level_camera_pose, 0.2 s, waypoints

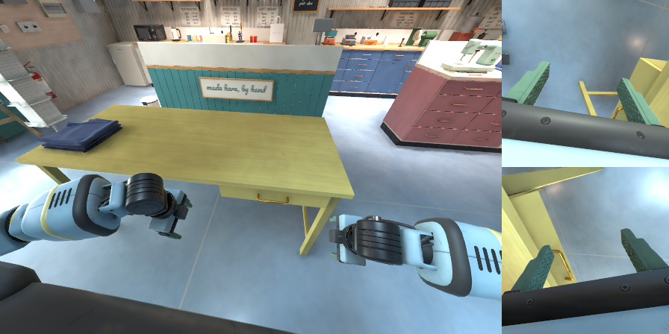R 258 510 230, 7 90 44, -15 45 -88, 90. L -219 492 278, 4 97 25, 15 -25 96, 90. Base. Head 9 43. Camera 1369, 0 68 73, 100 0 0
R565628308507590544485545412090 L445623320504597525515475596090 B500500500 E500500

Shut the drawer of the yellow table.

R571625303506592538484539409090
